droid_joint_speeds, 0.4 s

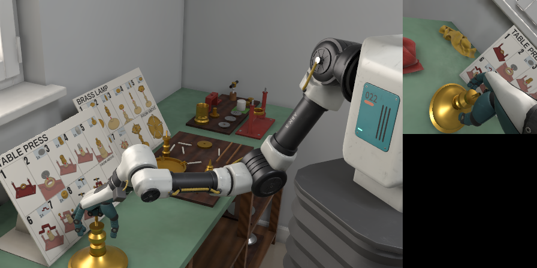R joints 11 18 89 -3 -70 36, 494 -403 103, -1 0 -100, 83 -56 -1, 65, tips 15 7 124, 24 87 126, 6 86 125, -10 40 65, -22 39 60. Torso joints 443. Base. Camera 737 586 834, -42 -81 -41, -90 44 5

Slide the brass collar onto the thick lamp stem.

[-0.01, 0.21, 0.40, 0.17, -0.42, 0.09, 0.33, 0.000, 0.000, 0.000, 0.000, 0.000, 0.000, 0.000, 0.000, 0.000, 0.000, 0.000, 0.000, 0.000, 0.000, 0.000, 0.000, 0.000, 0.000, 0.000]
